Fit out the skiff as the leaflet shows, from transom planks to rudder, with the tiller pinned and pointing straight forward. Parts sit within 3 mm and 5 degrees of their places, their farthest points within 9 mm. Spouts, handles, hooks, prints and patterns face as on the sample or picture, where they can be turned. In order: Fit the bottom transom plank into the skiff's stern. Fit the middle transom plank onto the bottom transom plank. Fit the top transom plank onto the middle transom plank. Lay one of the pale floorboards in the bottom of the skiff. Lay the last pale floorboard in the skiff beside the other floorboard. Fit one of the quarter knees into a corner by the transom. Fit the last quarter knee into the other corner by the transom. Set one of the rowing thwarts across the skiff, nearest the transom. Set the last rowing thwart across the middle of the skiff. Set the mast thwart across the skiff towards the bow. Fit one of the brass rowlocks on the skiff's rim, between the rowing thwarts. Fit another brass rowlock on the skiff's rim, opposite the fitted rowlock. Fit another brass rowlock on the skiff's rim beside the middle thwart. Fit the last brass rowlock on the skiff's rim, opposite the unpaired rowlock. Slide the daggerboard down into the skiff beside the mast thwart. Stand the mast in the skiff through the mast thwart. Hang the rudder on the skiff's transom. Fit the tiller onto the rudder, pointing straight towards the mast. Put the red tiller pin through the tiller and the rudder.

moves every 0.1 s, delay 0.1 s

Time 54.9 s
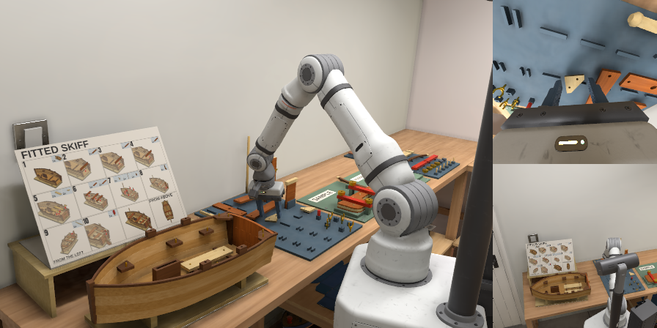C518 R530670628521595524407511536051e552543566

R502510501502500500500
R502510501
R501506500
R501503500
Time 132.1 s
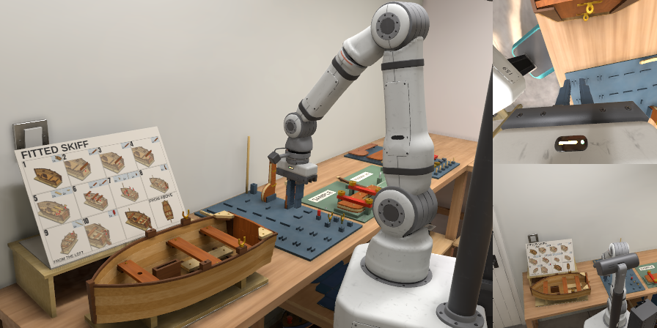C518 R542636568500600499431501573017e585510518

R528515546
R528516545501501499500
R528516545501501499500
R528516545
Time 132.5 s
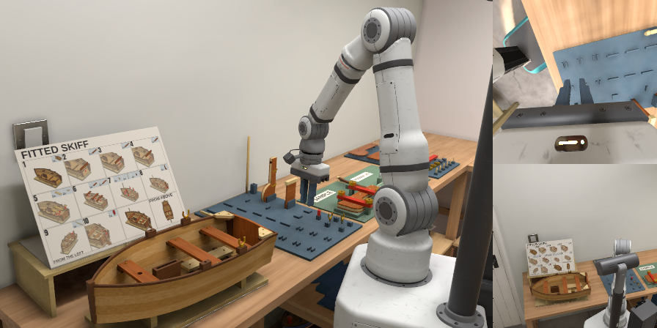C518 R554642587500600499433500574017e583513531

R528517545
R528518545501501499500
R528519545
R527520545
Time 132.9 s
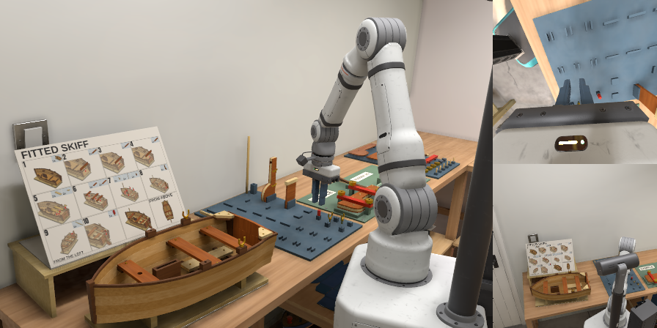C518 R566649607500600499433500575017e583519547

R527521544500501500500
R525522541
R523522537
R516519525
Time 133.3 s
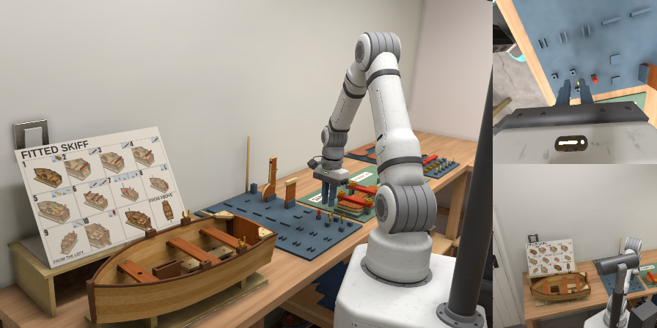C518 R577658624500600499434501575017e587528563

R508516513
R502511505
R500507502
hold
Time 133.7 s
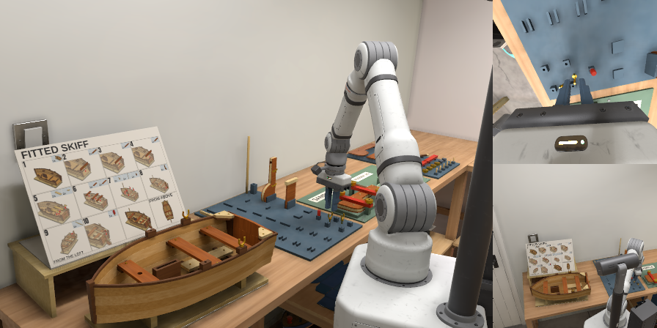C518 R580664630500600499434500575017e588534571

hold
hold
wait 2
R500509499
R500518498
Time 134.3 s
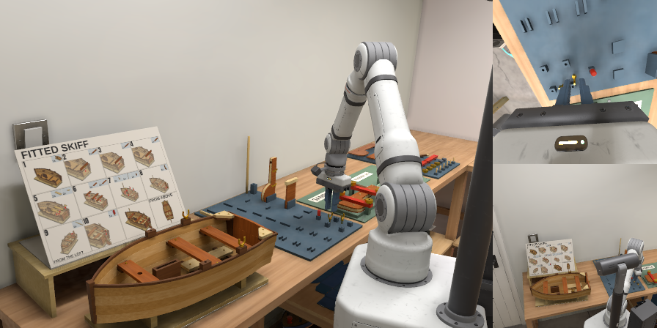C518 R580664630500600499434500575017e588534571

R500517499500501500500
R500509500
R500504499
hold
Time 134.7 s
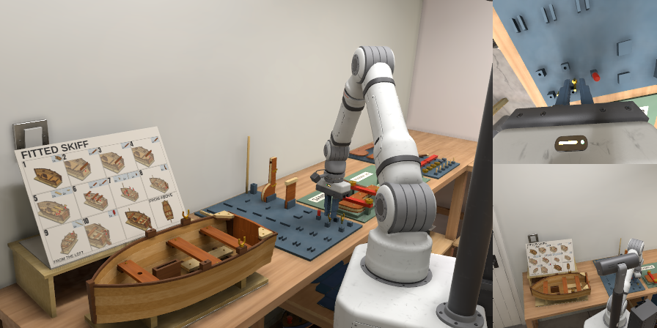C518 R580670630500600500435500576017e588537575

R500500500
R500499500500500500483
hold
hold
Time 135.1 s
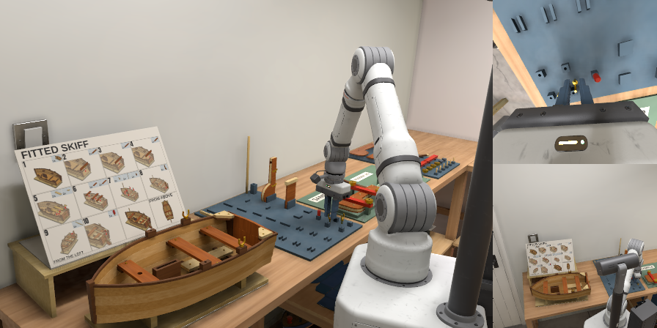C518 R580671629500600500435500576017e588537575

hold
hold
hold
hold
